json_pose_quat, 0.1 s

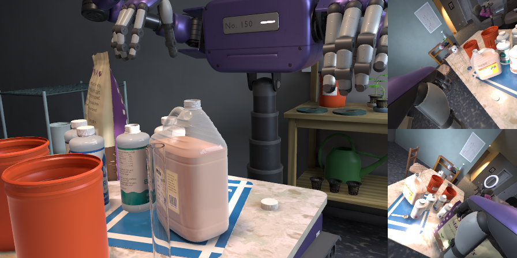R 659 -76 394, 0 0 -100, 100 0 0, 168, tips 26 -18 216, 37 182 218, 7 183 219, -22 184 213, -49 181 180. L 724 558 323, 0 1 -100, -100 0 0, 168, tips 26 19 216, 37 -183 218, 7 -183 219, -22 -184 213, -49 -181 180. Camera 1528 768 386, -77 -61 -21, -61 79 -4
{"right": {"position": [0.659, -0.076, 0.394], "rotation": [0.001, 0.708, 0.707, 0.000], "gripper": 0.168, "thumb": [0.026, -0.018, 0.216], "index": [0.037, 0.182, 0.218], "middle": [0.007, 0.183, 0.219], "ring": [-0.022, 0.184, 0.213], "little": [-0.049, 0.181, 0.180]}, "left": {"position": [0.724, 0.558, 0.323], "rotation": [0.001, -0.706, 0.708, 0.003], "gripper": 0.168, "thumb": [0.026, 0.019, 0.216], "index": [0.037, -0.183, 0.218], "middle": [0.007, -0.183, 0.219], "ring": [-0.022, -0.184, 0.213], "little": [-0.049, -0.181, 0.180]}}

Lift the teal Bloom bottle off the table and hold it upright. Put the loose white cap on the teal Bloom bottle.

{"right": {"position": [0.659, -0.077, 0.394], "thumb": [0.026, -0.017, 0.216], "index": [0.037, 0.181, 0.218], "middle": [0.007, 0.182, 0.219], "ring": [-0.022, 0.183, 0.213], "little": [-0.049, 0.180, 0.180]}, "left": {"position": [0.724, 0.557, 0.323], "thumb": [0.026, 0.018, 0.216], "index": [0.037, -0.182, 0.218], "middle": [0.007, -0.182, 0.219], "ring": [-0.022, -0.183, 0.213], "little": [-0.049, -0.180, 0.180]}}
